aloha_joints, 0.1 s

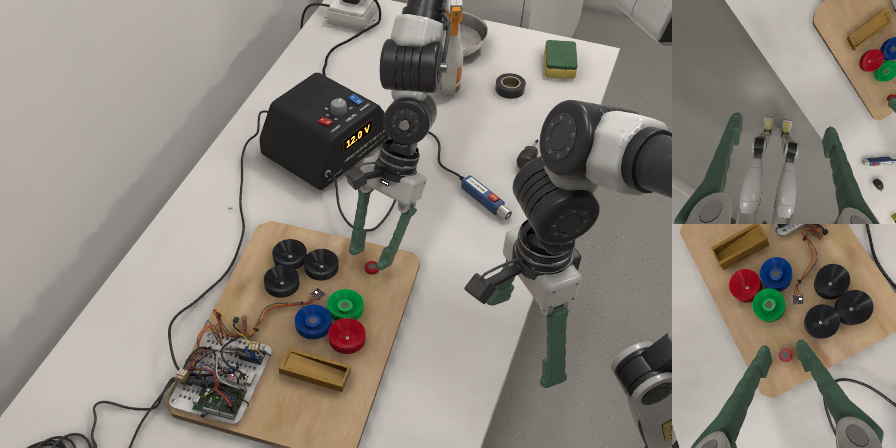R joints -45 129 36 111 -25 -14 110, 575 -345 58, 35 20 -91, 50 -87 0, 40. L joints 147 1 -114 98 -63 23 -173, 512 10 241, 0 0 -100, 0 -100 0, 124. Torso joints 409. Camera 963 550 1169, -23 -64 -73, -93 37 -3
[2.563, 0.014, -1.991, 1.717, -1.095, 0.396, -3.011, 1.00, -0.784, 2.254, 0.636, 1.932, -0.429, -0.242, 1.917, 0.32, 0.409]

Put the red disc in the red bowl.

[2.563, 0.014, -1.992, 1.716, -1.095, 0.396, -3.011, 1.00, -0.818, 2.264, 0.636, 1.908, -0.403, -0.247, 1.904, 0.32, 0.409]
